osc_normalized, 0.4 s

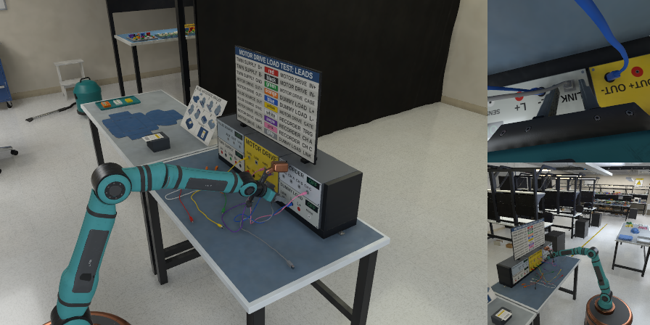R 994 -175 79, 81 -11 -58, 13 99 0, 38. Camera -125 -1305 1070, 56 69 -46, 77 -64 -2

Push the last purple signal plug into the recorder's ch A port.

[-0.079, 0.008, 0.047, 0.000, 0.000, 0.000, 0.31]
